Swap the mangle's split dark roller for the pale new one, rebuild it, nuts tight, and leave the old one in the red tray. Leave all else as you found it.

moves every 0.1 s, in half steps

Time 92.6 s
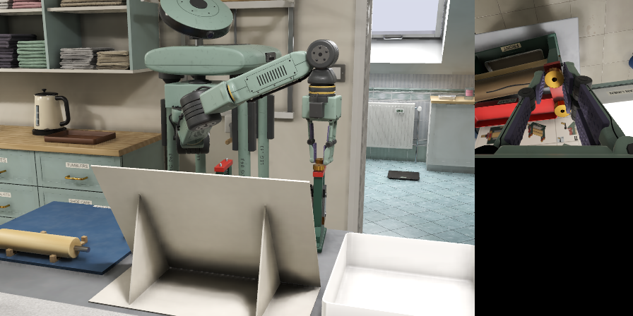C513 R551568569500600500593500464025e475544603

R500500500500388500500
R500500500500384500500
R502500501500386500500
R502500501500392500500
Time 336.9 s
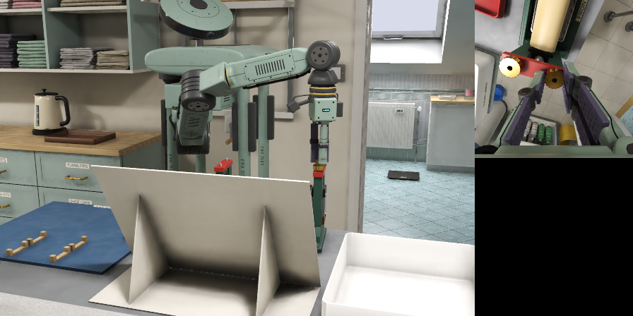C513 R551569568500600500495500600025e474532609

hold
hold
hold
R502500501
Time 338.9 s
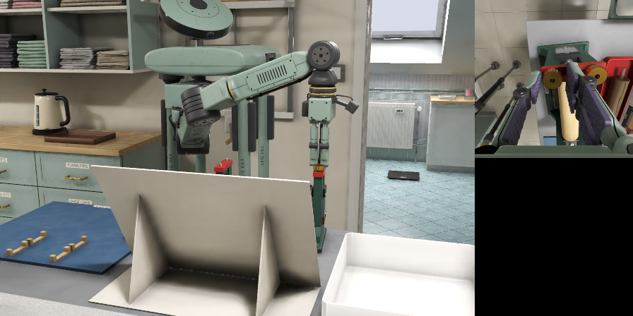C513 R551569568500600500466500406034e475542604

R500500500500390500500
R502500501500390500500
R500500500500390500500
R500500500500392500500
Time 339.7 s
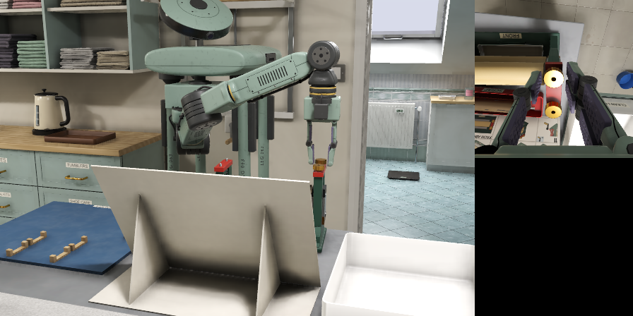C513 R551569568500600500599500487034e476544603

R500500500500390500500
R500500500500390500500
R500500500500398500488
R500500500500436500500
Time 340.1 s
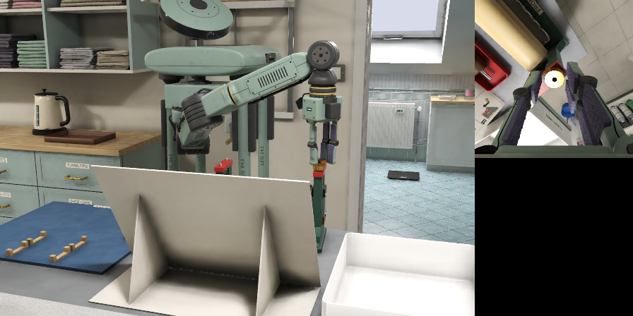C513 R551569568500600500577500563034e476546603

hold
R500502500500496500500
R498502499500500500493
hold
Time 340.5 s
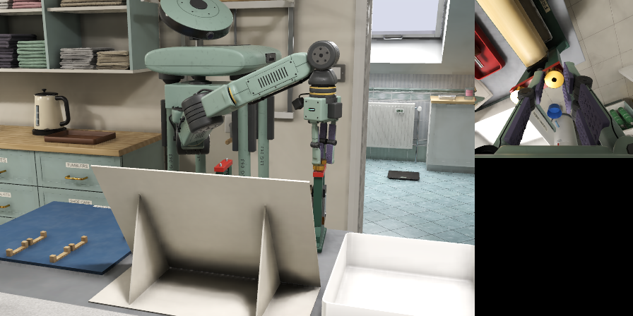C513 R551569568500600500570500571025e476546603

R500502500500508500500
R500502500500546500500
R500502500500586500500
R500502500500602500500
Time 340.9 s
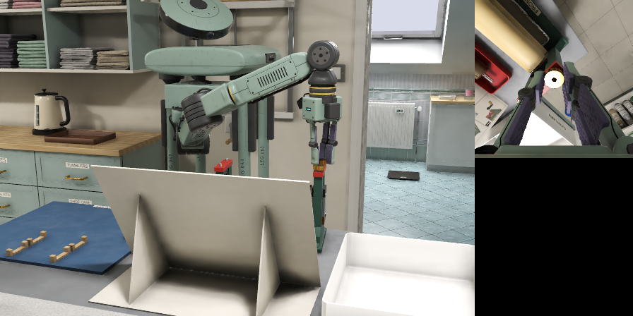C513 R551569568500600500590500543025e476545603

R500502500500604500500
R500502500500604500500
R501502498500606500500
R501502498500606500500
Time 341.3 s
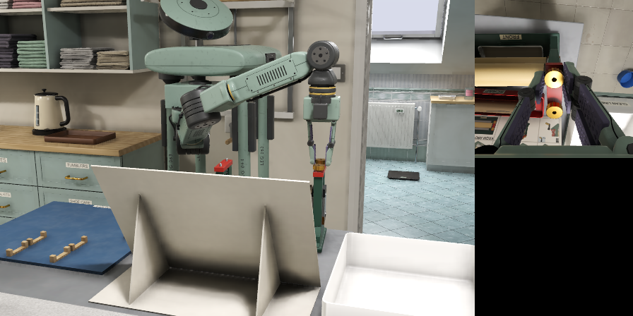C513 R551569568500600500597500475025e475543604

R501502498500604500500
R501502498500606500500
R501502498500606500500
R501502498500608500500
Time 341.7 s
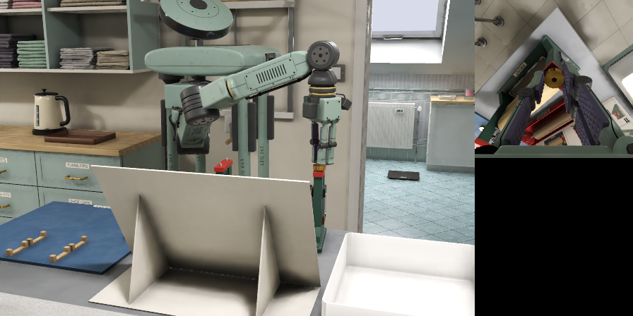C513 R551569569500600500540500408025e475541605

R502502497500604500500
R502502497500604500500
R500502496499606502500
R500502496497608501505
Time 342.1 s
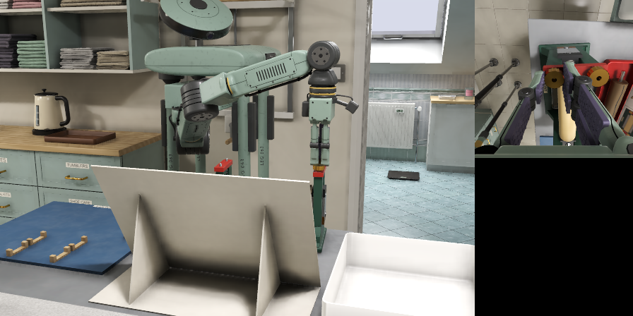C513 R551569569500600501471501404025e475538606

R500502496498606499500
R500502496498606499500
R499502497500604500500
R499502497500606500500
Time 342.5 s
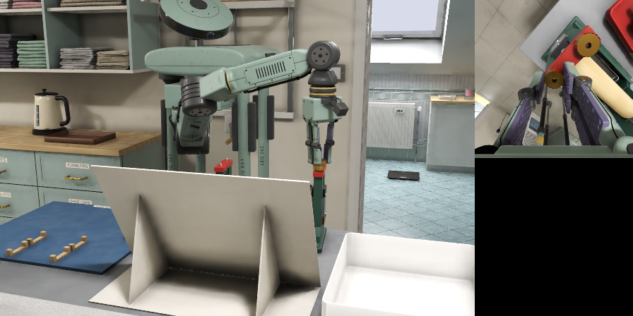C513 R551569569500600500407500464025e474535607

R499502497499606502500
R499502497499606502500
R499502497500600500500e499504497
R499502497500588500500
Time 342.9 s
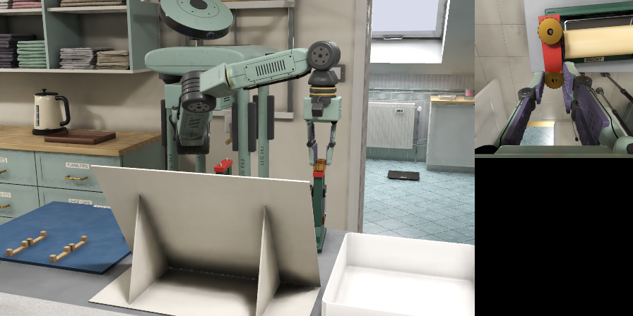C513 R551569569500600500409500541025e474533608

R499502497500572500500
R498502499499564502500
R498502499499562502500e500500500
R500502500500560500500e500514493
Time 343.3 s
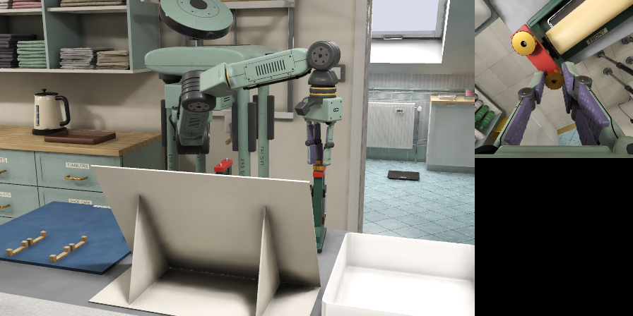C513 R551569568499600500441500580025e474533609

R500500500500556500500
R503500499500538500500
hold
hold
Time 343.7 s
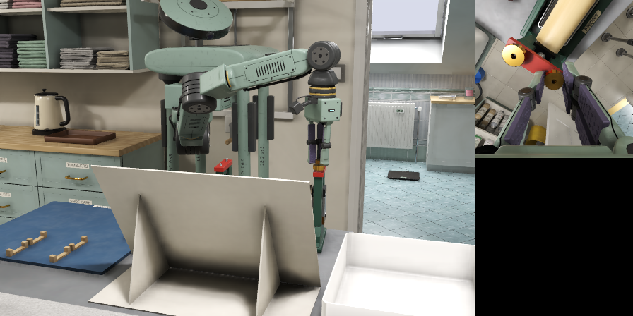C513 R550569568499600500464500593025e474533608

R501500498498502499511
hold
hold
R502500501
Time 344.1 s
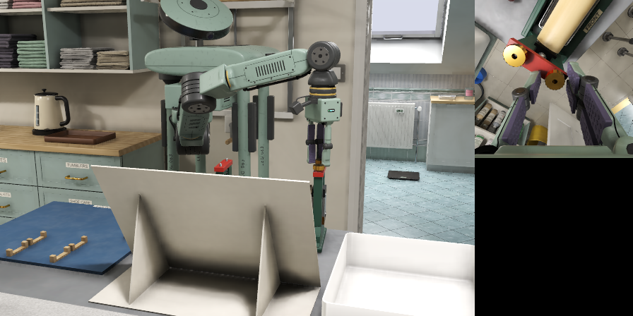C513 R551569568500600500465500594036e474533608

R502498501
R500484500
R496470500500498500504
R480460502500492500500
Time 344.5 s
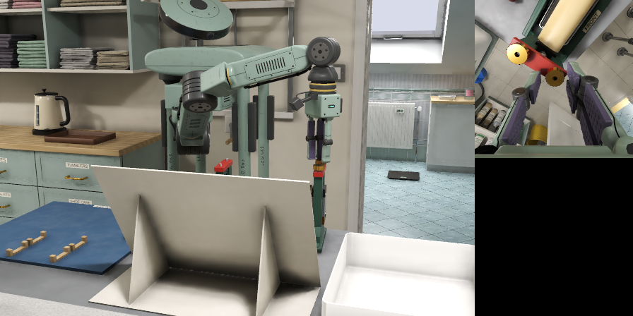C513 R550566568500600500464500593036e475532609

R458460500500484500500
R427472498500474500500
R402484497502466501500
R388494496502460501500e398504500
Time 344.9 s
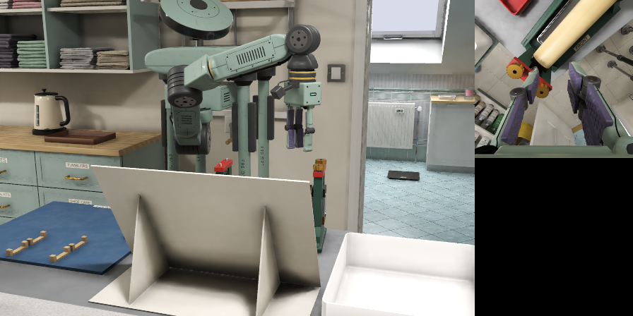C513 R535559568500600499448500585040e462529610

R383498498502458501500e393510504
R380500498502458501500e395512512
R377498499502456501500e398516519
R377498499502456501500
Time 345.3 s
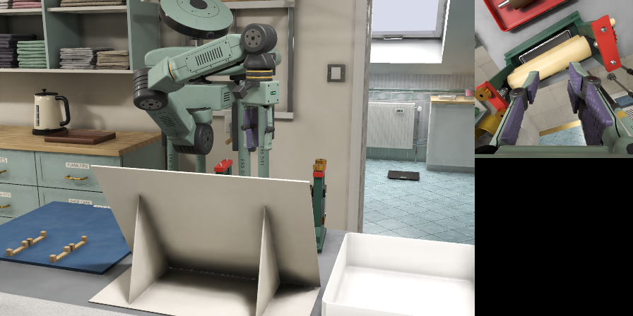C513 R509559567500600499423501564040e438531612

R377500499502456501500
R380500498502458501500
R378502497502458501500
R384512499502458501500
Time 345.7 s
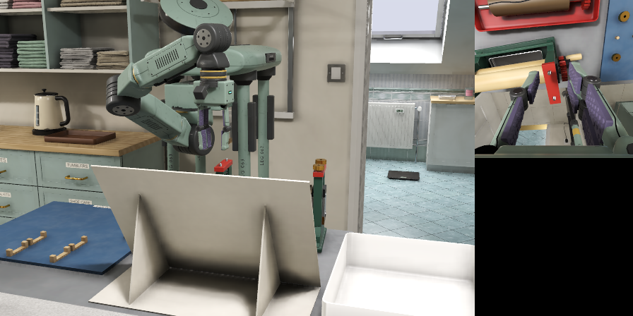C513 R483559567500600500407501536040e419536619

R384528499502456501500e426524542
R396550499502458501500e430526544
R402568500499458502500e431524550
R415580498499458502500e438534545
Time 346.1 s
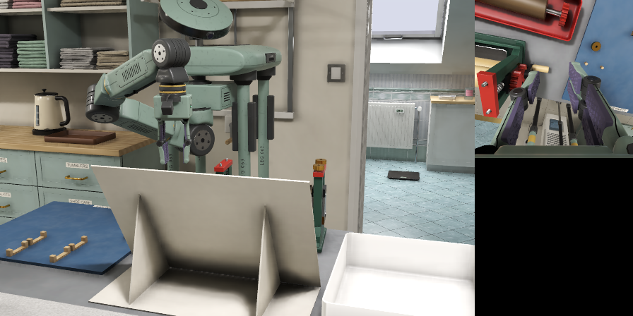C513 R459569566500600500400500504040e403542628

R417590499502456501500e444536543
R420592497502458501500e451534543
R424588499500458500500e455538541
R430588500500458500500e462530540
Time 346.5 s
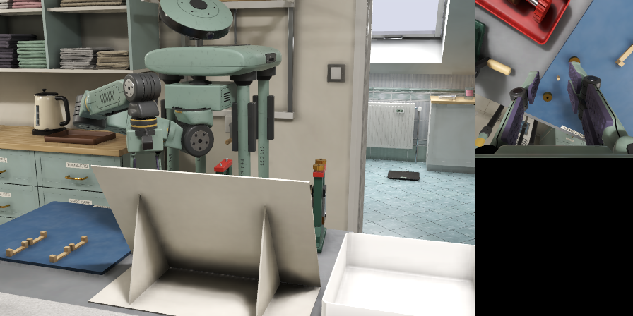C513 R441589566500600500404500471040e391551637

R436588499500462500500e467530536
R456576499500472500500
R477558500499482502500
R490532501499492502500
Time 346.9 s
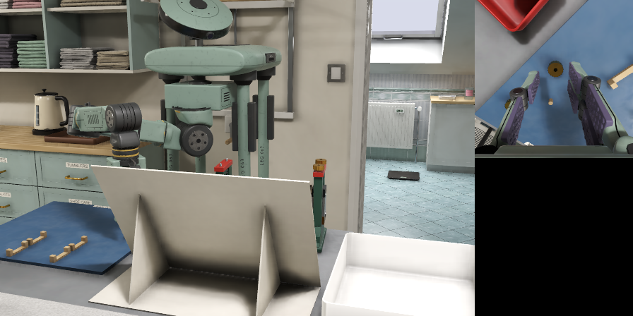C513 R431606566500600500413500450040e386558643

hold
R500500500
hold
R501504498
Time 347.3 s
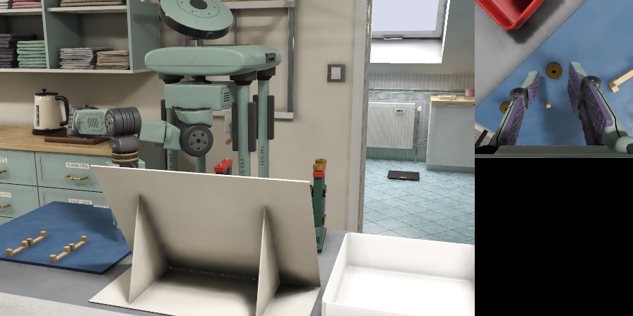C513 R431607566500600500413500450040e386558643

R500524500
R500546500
R500538500
R500518500
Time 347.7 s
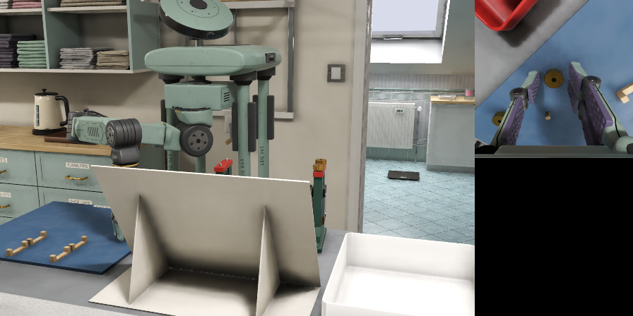C513 R431614566500600500413500450040e385562643

hold
hold
R500500500500500500483
hold
hold
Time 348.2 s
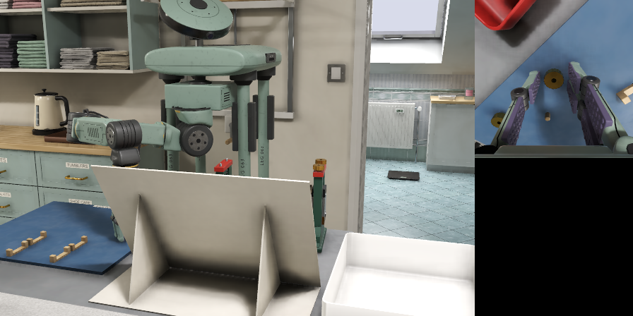C513 R431615566500600500413500450038e385562643

hold
hold
hold
hold
R500500500500500500496
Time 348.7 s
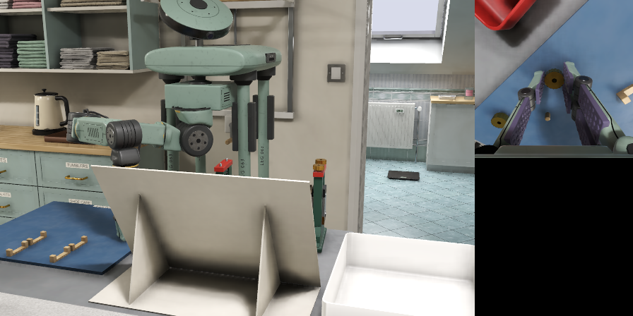C513 R431615566500600500413500450025e385562643

hold
hold
hold
hold
R504468500500488500500
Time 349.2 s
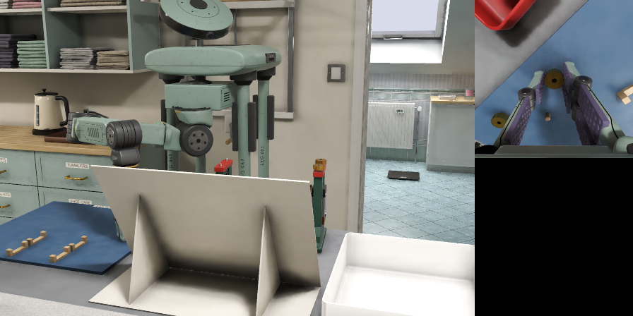C513 R431614566500600500414500449025e385562643

R512438500500470500500
R521424501500444500500
R531424502500418500500
R541424501500406500500e524454484
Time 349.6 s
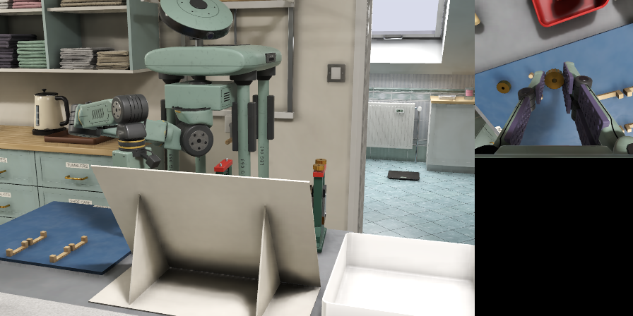C513 R437597566500600500448500414025e387556641

R548428501500406500500e528454480
R552430503500406500500
R555434502500404500500
R555434502502406501500e534478467
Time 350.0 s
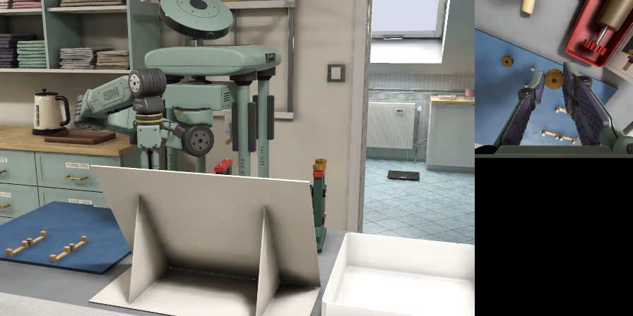C513 R448582567500600499518499402025e394549635

R556432503502404501500e539458474
R555434502500406500500e540462475
R555434502500406500500
R562438502500404500500
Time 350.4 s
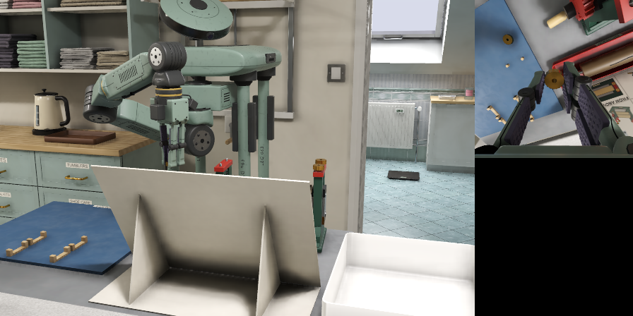C513 R461567567500600500579500439025e402542629

R566446502500406500500e548476466
R572460504500406500500e548470475
R579472505500406500500e553484466
R582492502500406500500
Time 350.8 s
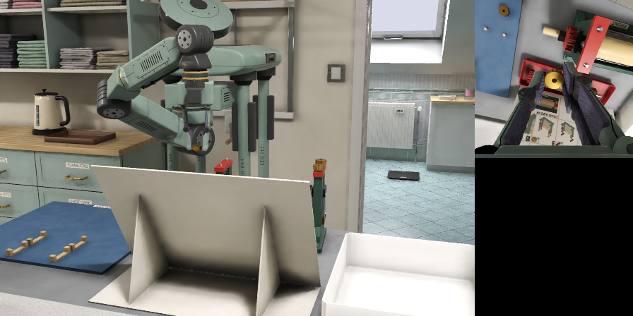C513 R477559568500600500600500506025e414538621

R581510501500410500500
R563530503500432500500
R540540503500460500500
R518528501500480500500
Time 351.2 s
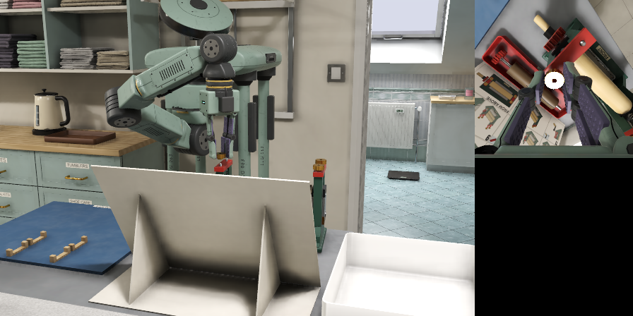C513 R489564569499600500588501547025e421543614

hold
R500500500
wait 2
R497502501
R496504500
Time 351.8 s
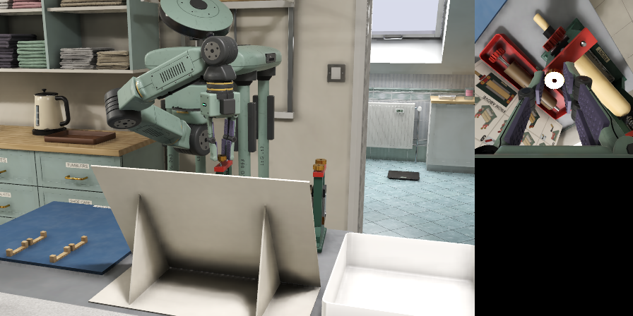C513 R489566569499600500587501550025e421544613

R497506501
R500508500
R500508500
R500506500501508498500
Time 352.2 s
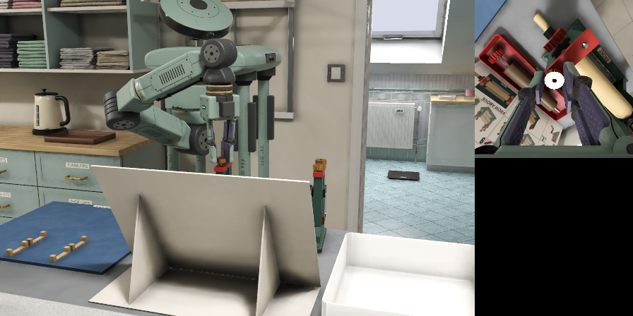C513 R489567569499600500587501550025e420545613

R500504500498548499500
R500502500500588500500
R498502499500606500500
R498502499500612500500
